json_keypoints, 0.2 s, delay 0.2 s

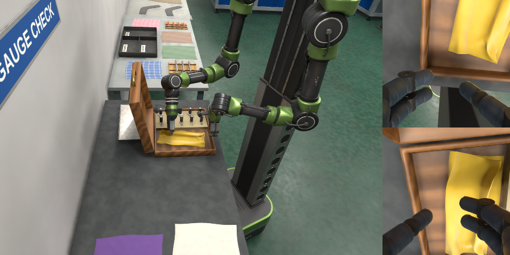R 463 -100 131, 0 0 -100, -35 -94 0, 31, tips 0 -24 145, 12 24 147, -12 24 147. L 285 -10 132, 0 -1 -100, -35 -94 1, 29, tips 0 24 146, 12 -23 147, -12 -23 147. Base. Camera 886 785 1015, -39 -64 -66, -88 46 7
{"right": {"points": [463.4, -99.6, 251.1, 471.8, -76.3, 130.9, 454.0, -123.7, 131.2], "thumb": [0.0, -24.2, 145.3], "index": [11.5, 23.5, 146.9], "middle": [-11.5, 23.6, 146.7]}, "left": {"points": [285.4, -7.9, 251.7, 276.5, -32.8, 132.1, 293.7, 13.6, 131.4], "thumb": [0.0, 23.7, 145.6], "index": [11.5, -23.1, 146.6], "middle": [-11.5, -22.7, 146.7]}, "base": [0.0, 0.0, 0.000]}

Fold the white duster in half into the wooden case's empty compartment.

{"right": {"points": [465.3, -93.2, 253.1, 473.9, -69.4, 133.1, 456.0, -117.0, 133.1], "thumb": [0.0, -24.7, 145.5], "index": [11.5, 23.4, 147.0], "middle": [-11.5, 23.7, 147.3]}, "left": {"points": [285.5, -5.5, 251.6, 276.6, -30.1, 131.9, 293.9, 16.6, 131.3], "thumb": [0.0, 24.1, 145.9], "index": [11.5, -22.5, 146.9], "middle": [-11.5, -23.1, 146.8]}}
